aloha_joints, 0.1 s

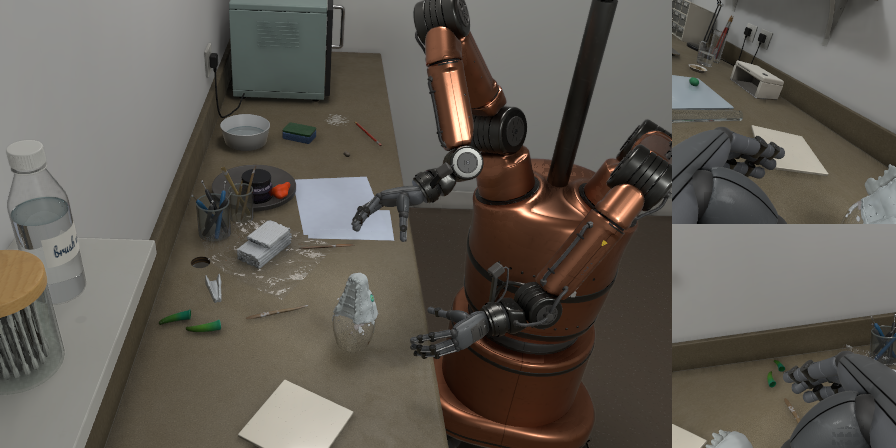R joints 32 14 26 140 55 -68 30, 442 -364 236, 82 -15 -56, -18 -98 0, 81, tips 13 -10 103, 18 89 104, 3 90 105, -11 90 102. L joints -19 75 1 81 -53 -41 90, 548 -248 111, -17 -94 -29, -98 18 0, 81, tips 13 10 103, 18 -89 104, 3 -89 105, -11 -90 102. Torso joints 64. Camera 1496 -216 957, -81 -18 -56, -25 97 4
[-0.329, 1.302, 0.026, 1.417, -0.926, -0.713, 1.573, 1.00, 0.013, 0.010, 0.103, 0.018, -0.089, 0.104, 0.003, -0.089, 0.105, -0.011, -0.090, 0.102, 0.565, 0.252, 0.454, 2.443, 0.967, -1.188, 0.517, 1.00, 0.013, -0.010, 0.103, 0.018, 0.089, 0.104, 0.003, 0.090, 0.105, -0.011, 0.090, 0.102, 0.064]

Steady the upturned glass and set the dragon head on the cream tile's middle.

[-0.331, 1.293, 0.027, 1.422, -0.925, -0.709, 1.574, 1.00, 0.013, 0.010, 0.103, 0.018, -0.089, 0.104, 0.003, -0.089, 0.105, -0.011, -0.090, 0.102, 0.559, 0.239, 0.451, 2.441, 0.978, -1.178, 0.508, 1.00, 0.013, -0.010, 0.103, 0.018, 0.089, 0.104, 0.003, 0.090, 0.105, -0.011, 0.090, 0.102, 0.040]
